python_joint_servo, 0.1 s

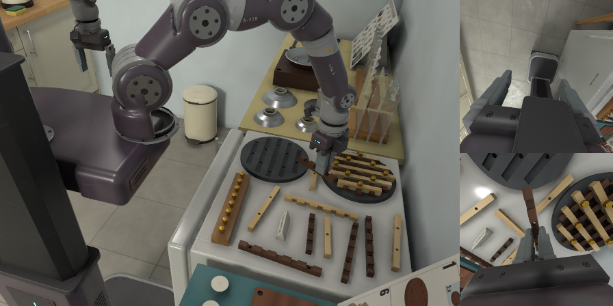R joints 58 45 27 77 -3 30 70, 292 -576 96, -1 -3 -100, 82 -58 1, 13. L joints -7 15 20 115 0 30 7, 387 147 232, 0 0 -100, 0 -100 0, 94. Torso joints 834. Base. Camera -475 -504 704, 76 19 -62, 27 -96 3
right.servo_j([1.018, 0.793, 0.470, 1.336, -0.058, 0.519, 1.217])
right.gripper.move(0.013)
left.servo_j([-0.124, 0.267, 0.341, 2.001, 0.001, 0.532, 0.122])
left.gripper.move(0.094)
torso.move(0.834)
base.move(0.000, 0.000, 0.000)

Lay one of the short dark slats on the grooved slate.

right.servo_j([0.985, 0.781, 0.479, 1.346, -0.072, 0.512, 1.428])
right.gripper.move(0.000)
left.servo_j([-0.124, 0.268, 0.341, 2.001, 0.002, 0.532, 0.121])
